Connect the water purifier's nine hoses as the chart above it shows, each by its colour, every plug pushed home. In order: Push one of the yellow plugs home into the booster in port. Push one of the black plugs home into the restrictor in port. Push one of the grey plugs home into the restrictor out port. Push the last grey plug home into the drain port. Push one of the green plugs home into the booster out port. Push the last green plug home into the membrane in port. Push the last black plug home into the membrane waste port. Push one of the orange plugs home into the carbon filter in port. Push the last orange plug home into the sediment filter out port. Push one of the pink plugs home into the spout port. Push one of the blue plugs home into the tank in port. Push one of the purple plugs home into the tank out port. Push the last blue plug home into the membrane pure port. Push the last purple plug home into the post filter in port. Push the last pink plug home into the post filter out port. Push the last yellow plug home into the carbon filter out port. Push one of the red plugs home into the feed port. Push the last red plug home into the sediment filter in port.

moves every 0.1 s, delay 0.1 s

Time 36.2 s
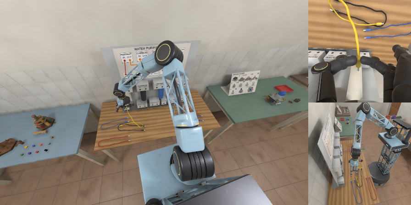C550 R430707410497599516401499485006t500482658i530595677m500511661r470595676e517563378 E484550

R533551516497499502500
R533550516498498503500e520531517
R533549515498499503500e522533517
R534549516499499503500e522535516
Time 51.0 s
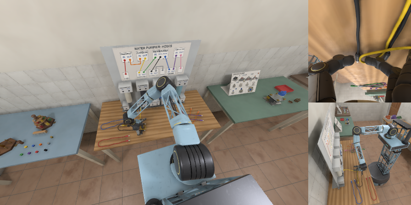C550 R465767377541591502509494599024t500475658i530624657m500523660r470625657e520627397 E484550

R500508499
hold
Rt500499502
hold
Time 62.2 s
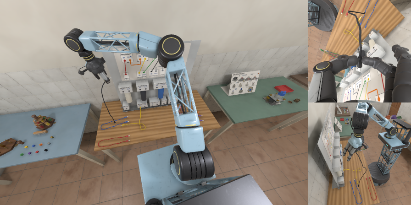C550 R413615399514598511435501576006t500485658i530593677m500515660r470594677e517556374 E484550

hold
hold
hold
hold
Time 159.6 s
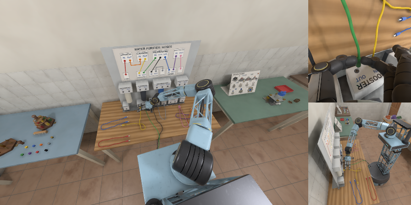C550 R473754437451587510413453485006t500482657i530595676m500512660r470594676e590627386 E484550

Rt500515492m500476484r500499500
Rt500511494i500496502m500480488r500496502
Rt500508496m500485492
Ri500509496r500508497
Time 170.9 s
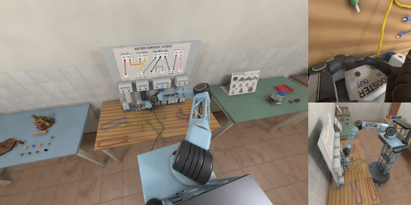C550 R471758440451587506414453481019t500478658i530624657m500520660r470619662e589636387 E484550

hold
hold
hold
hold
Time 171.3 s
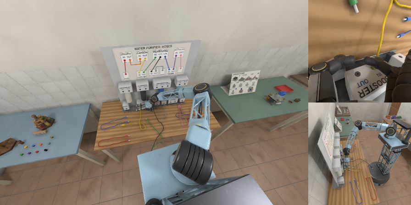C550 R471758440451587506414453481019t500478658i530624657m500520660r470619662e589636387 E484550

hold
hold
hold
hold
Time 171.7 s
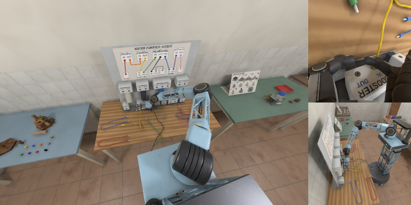C550 R471758440451587506414453481019t500478658i530624657m500520660r470619662e589636387 E484550

hold
hold
hold
hold
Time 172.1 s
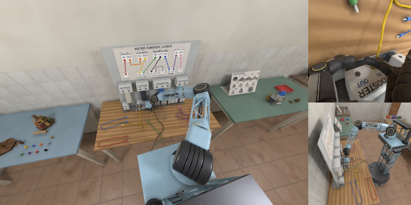C550 R471758440451587506414453481019t500478658i530624657m500520660r470619662e589636387 E484550

hold
hold
hold
hold
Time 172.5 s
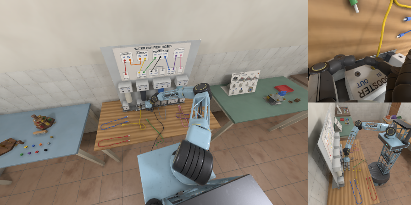C550 R471758440451587506414453481019t500478658i530624657m500520660r470619662e589636387 E484550

hold
hold
hold
hold
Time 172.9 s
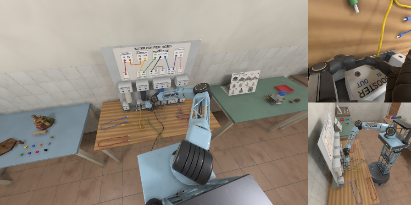C550 R471758440451587506414453481019t500478658i530624657m500520660r470619662e589636387 E484550

hold
hold
hold
hold
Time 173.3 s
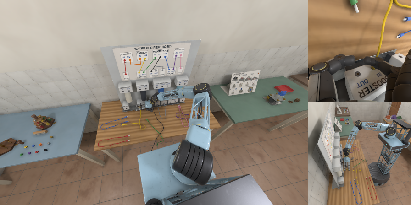C550 R471758440451587506414453481019t500478658i530624657m500520660r470619662e589636387 E484550

hold
hold
hold
hold
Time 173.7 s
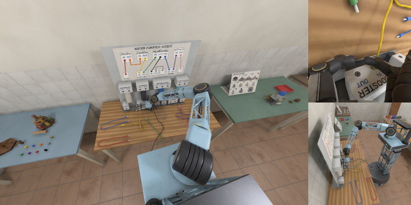C550 R471758440451587506414453481019t500478658i530624657m500520660r470619662e589636387 E484550

hold
hold
hold
hold
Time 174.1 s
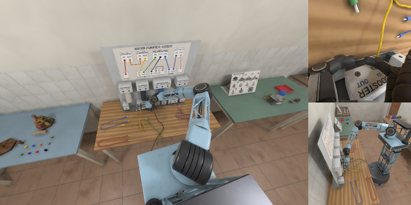C550 R471758440451587506414453481019t500478658i530624657m500520660r470619662e589636387 E484550

R500499499t500499500m500501500
R500500498t500498500m500502500
R500500498
R501499497m500502500
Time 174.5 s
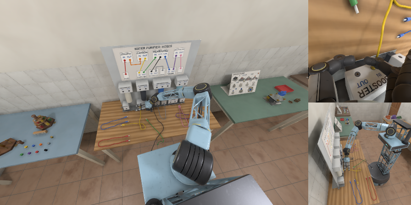C550 R471758439451587506414453481020t500477658i530624657m500521660r470619662e589636387 E484550

R505492493t500499500
R510484487501499499500
R510480477503493495500e506469499
R506481467506486491500e492458503
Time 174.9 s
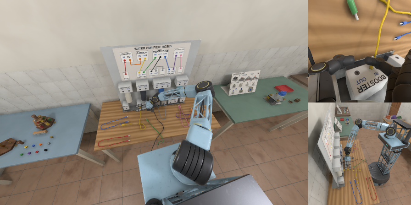C550 R474755436452587506414454480023t500476658i530624657m500523660r470619662e591630386 E484550

R502490461510481487500e477453508
R500499460513479485500
R500505467514482488500e461464510
R500509476513486491500
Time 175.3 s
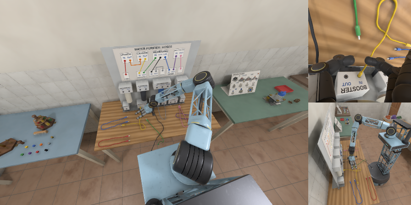C550 R475751419467594510417477449024t500476658i530624657m500523660r470619662e583612389 E484550

R500511480511489493500e491507504
R500515486508493495500r500503497e500522503
R500520494e503527502
R499516498502499499500r500503497e499517502
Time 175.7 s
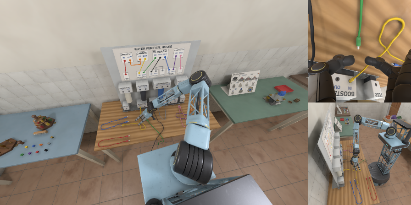C550 R475757412474595520423492436024t500476658i530624657m500523660r470618663e578613391 E484550

Rr500503497e498507501
R500500500500500500500
Rr500505496
hold
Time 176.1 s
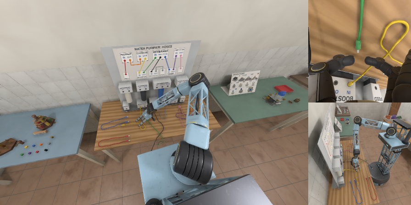C550 R475760412474594520424493436024t500475658i530624657m500523660r470616665e578617391 E484550

R500500499
R504507494501500501500r500505496
R509516489502500502500r500504496
R510519489
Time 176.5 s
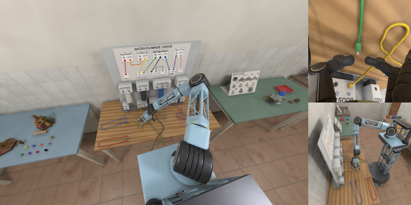C550 R477762410474594521424493436024t500475658i530624657m500523660r470621660e579618391 E484550

R507518492501500501500r500504496
R502516495
R501515497
R501510499
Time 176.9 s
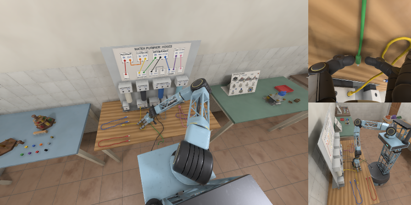C550 R479770407472593522424493436024t500475658i530624657m500523660r470621660e584628389 E484550

hold
hold
R501502500r500505496
R501500500t500498502i500499500
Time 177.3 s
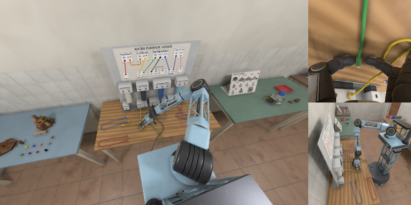C550 R479771407472593522424493436023t500476656i530625657m500523660r470621660e584629390 E484550

R501499499501500500500r500503497
R502499499t500498502i500500499
R502502500i500503497
R501505500i500504495
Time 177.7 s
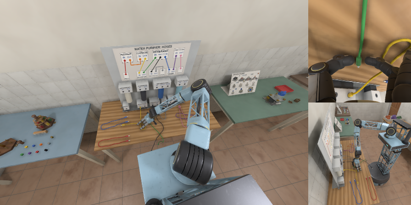C550 R480770407472593523424493436024t500475658i530623658m500523660r470625657e584629389 E484550

Rt500499500i500504495
Rt500499501i500504495
Ri500504495
Ri500505493
Rt500500501i500502497m500498500
Rt500504501i500501499m500495500
Rm500495500
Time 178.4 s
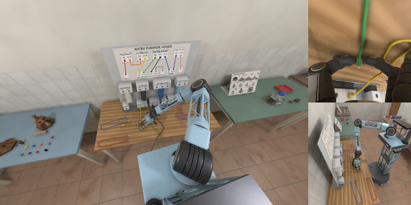C550 R480771407472593523424493436023t500476657i530624657m500522660r470625657e584629389 E484550

Rm500495500
Rt500503501m500495500
Rm500495500
Rt500503501m500495500
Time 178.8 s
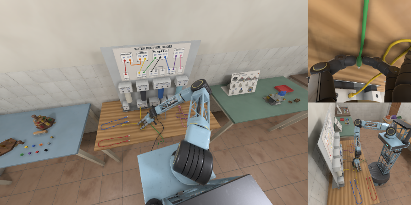C550 R480771407472593523423493436013t500480657i530624657m500516660r470625657e584629389 E484550

Rt500503501m500495500
Rt500502499i500499500m500494497r500499501
Rt500509496i500497503m500484490r500494505
Rt500515491i500493506m500474482r500493506
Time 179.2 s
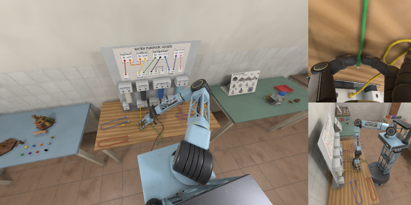C550 R480771407472593523423493436008t500481657i530624658m500513661r470625657e584629389 E484550

Rt500517491i500490508m500473481r500493506
Rr500492506
Ri500492506m500473481r500492506
Rt500517490i500492506m500472481r500492506
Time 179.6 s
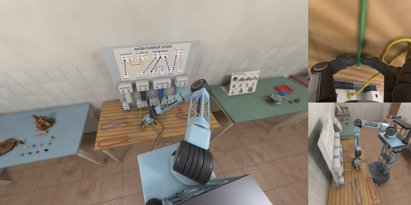C550 R480771407472593522424492436007t500482657i530622659m500512660r470615664e585629389 E484550

Rr500492505
Rr500492505
Rt500518490r500492505
Rr500492505
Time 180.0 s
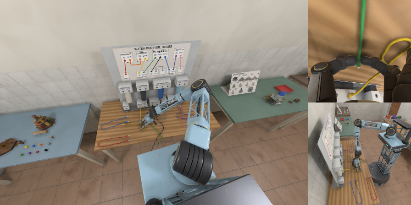C550 R480771407472593522424492436007t500482657i530622659m500512660r470606671e584629389 E484550

R501501501e505506498
R504491499501500500500e508496498
R505479499499503500500
R499467507495513502500t500518489i500492506m500471479
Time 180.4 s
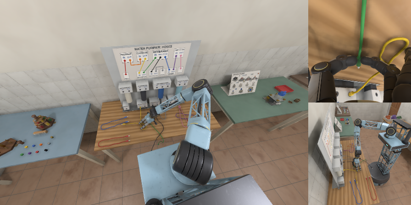C550 R481768406472593522423492437006t500482658i530617663m500512661r470599675e586629388 E484550

R491463519490522506500t500517491i500492505m500473482e505478497
R487466533485526511500t500518489i500492505m500471479e507483496
R486473545484526515500i500492505e511494495
R486489551486522517500i500492505e513515495
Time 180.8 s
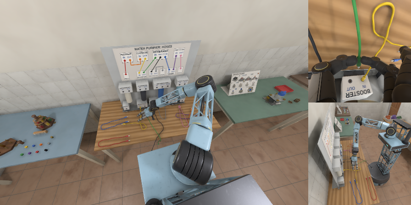C550 R477753417467593516409473467006t500483658i530608669m500512661r470599675e589619387 E484550

R489504551489517516500i500492505r500500499e511532496
R493510543494510511500i500491504e505532498
R495508532e497523501
R497504516i500495502r500496501
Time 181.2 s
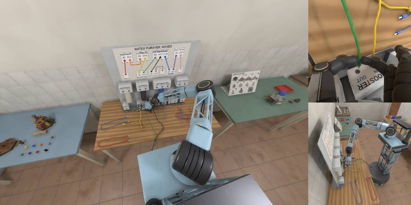C550 R473753434453588512412454491006t500483658i530600674m500512661r470598675e592629385 E484550

R498501505
hold
R500500500501500500500
hold
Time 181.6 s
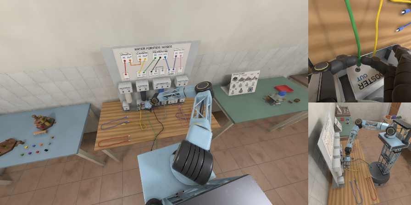C550 R472755438452587513412453491006t500483658i530595676m500512661r470595676e591632386 E484550

hold
hold
Ri500510495r500508497
Ri500517491r500517491
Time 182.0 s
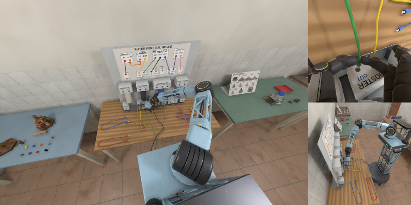C550 R472755438452587513412453491006t500483658i530595676m500512661r470595676e591632386 E484550

Ri500517490r500517491
Ri500516489r500516490
Ri500515488r500515488
Rr500514489
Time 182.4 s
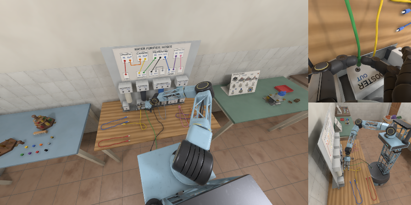C550 R472755438452587513412453491006t500483658i530612666m500512661r470612667e591632386 E484550

hold
Ri500503498
hold
hold
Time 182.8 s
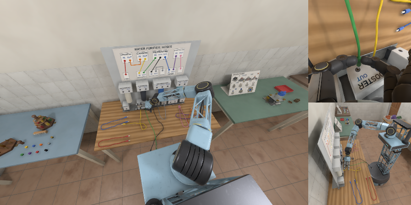C550 R472755438452587513412453491006t500483658i530624657m500512661r470626655e591632386 E484550

hold
hold
R501502505501499500500
R501504509502498501500
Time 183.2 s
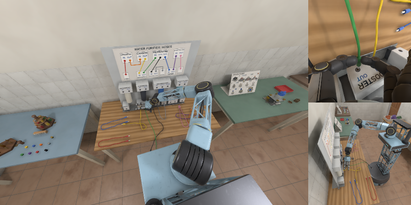C550 R472755439452587513412453491006t500483658i530624657m500512661r470626656e591632386 E484550

R501503507
R500501502501499500500
hold
hold
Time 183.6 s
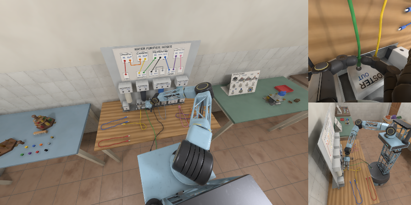C550 R472756441452586514413453488006t500483658i530624657m500512661r470626656e591633386 E484550

hold
hold
R500500503499501500500
R499501505
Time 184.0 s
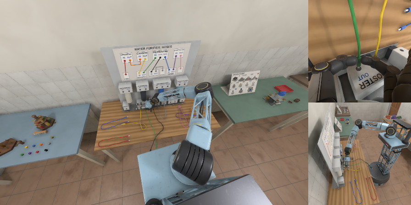C550 R472756441452586514413453488006t500483658i530624657m500512661r470626656e591633386 E484550

R497502506
R497503505
R497503505
R498503505
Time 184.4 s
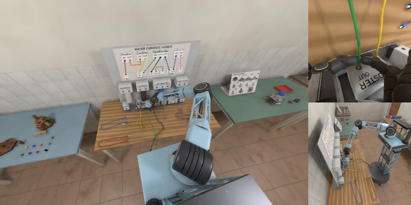C550 R472757443452586514413453489006t500483658i530624657m500512661r470626656e590635387 E484550

R498501505
R499500506
R499499506e498503501
Re498503501
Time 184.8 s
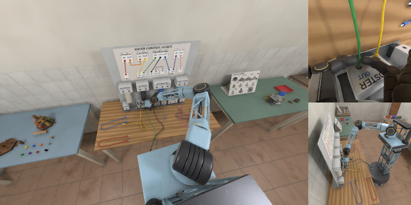C550 R471757445452586514413453489006t500483658i530624657m500512661r470626656e589636387 E484550

hold
hold
R500500502
hold
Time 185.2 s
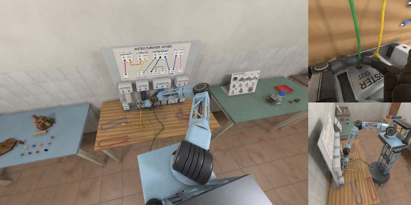C550 R471757446452586514412453489006t500483658i530624657m500512661r470626656e588636387 E484550

hold
hold
hold
R499500507
R498500511
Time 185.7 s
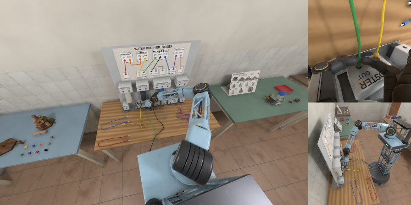C550 R471757446452586514413453489006t500483658i530624657m500512661r470626656e589636387 E484550

R498499514e496507501
R498499516e496507501
R498500512e495505502
Re497503501
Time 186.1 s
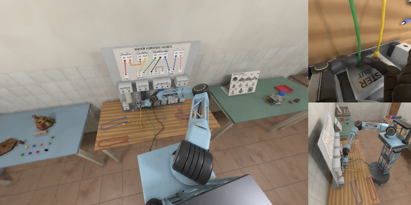C550 R470757448452587513412453489006t500483657i530624657m500512661r470626656e588638388 E484550

hold
hold
R499500508t500513492i500502499m500477485
R499500504t500505498i500501500m500491496
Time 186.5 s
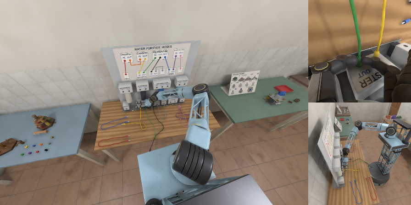C550 R470757448452587513412453489006t500483657i530624657m500512661r470626656e587638388 E484550

R500500501t500499500m500499500
R502499497i500498501m500501500e503498499
R506493491t500499500e508493497
R510485482499498498500t500499499m500500499e513484495
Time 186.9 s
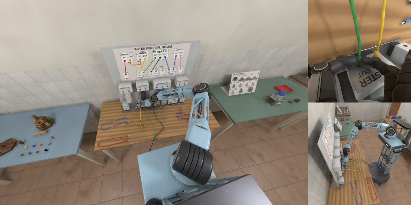C550 R471757447452586514413453489009t500482658i530623658m500514661r470626656e588636387 E484550

R511479468498491496500t500497500i500501499m500503500e513480495
R508481456497484493500t500494500i500502498m500508499r500499501e509478497
R504484447496479491500t500493500m500509499
R501488441495476489500t500495500
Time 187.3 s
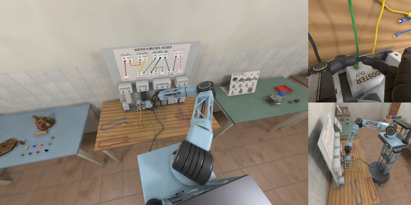C550 R475750434455589507412458479013t500479658i530618663m500516661r470626656e593628385 E484550

R500490440495474488500t500498500i500503497m500503500e486483506
R501494439495473487500e480487508
R503499439496474488500i500504496e477487509
R505503439496475489500i500506495e472489510
